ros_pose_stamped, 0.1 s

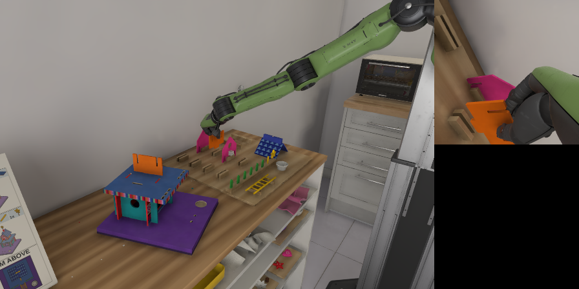R 217 -728 972, -61 -3 -79, 0 -100 4, 0, tips 14 39 124, 24 54 126, 6 54 125, -10 43 56. Base. Camera 1165 -22 1439, -74 -55 -39, -60 80 3
pose: {position: {x: 0.2167, y: -0.7284, z: 0.9719}, orientation: {x: 0.946, y: -0.004, z: -0.323, w: 0.017}}
gripper: {position: 0.0000}
thumb: {thumb_x: 0.0144, thumb_y: 0.0394, thumb_z: 0.1244}
index: {index_x: 0.0236, index_y: 0.0540, index_z: 0.1255}
middle: {middle_x: 0.0059, middle_y: 0.0539, middle_z: 0.1252}
ring: {ring_x: -0.0103, ring_y: 0.0426, ring_z: 0.0560}
base: {forward: 0.0000, left: 0.0000, turn_left: 0.000}

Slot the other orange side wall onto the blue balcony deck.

pose: {position: {x: 0.2202, y: -0.7294, z: 0.9735}, orientation: {x: 0.948, y: 0.000, z: -0.317, w: 0.020}}
thumb: {thumb_x: 0.0157, thumb_y: 0.0504, thumb_z: 0.1209}
index: {index_x: 0.0224, index_y: 0.0486, index_z: 0.1235}
middle: {middle_x: 0.0056, middle_y: 0.0484, middle_z: 0.1225}
ring: {ring_x: -0.0103, ring_y: 0.0430, ring_z: 0.0553}
base: {forward: -0.0002, left: 0.0000, turn_left: 0.000}
